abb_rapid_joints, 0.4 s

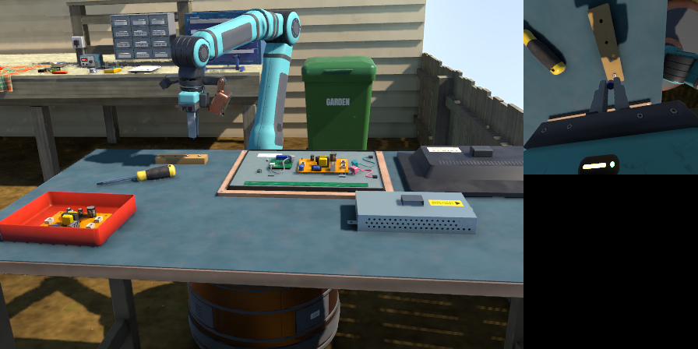R joints 22 -26 124 -3 82 -110, 364 -131 942, -1 -5 -100, -100 2 1, 12. Base. Camera 1706 240 1296, -93 -12 -33, -12 99 -4
MoveAbsJ [21.7,-26.2,123.8,-2.6,81.8,-110.3], vmax, fine, tool0;
g_MoveTo 12.1;
Set_base [0.0,0.0,0.0];

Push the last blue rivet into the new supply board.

MoveAbsJ [1.1,-27.5,124.2,-2.1,83.4,-89.9], vmax, fine, tool0;
g_MoveTo 0.1;
Set_base [-0.2,0.0,0.0];
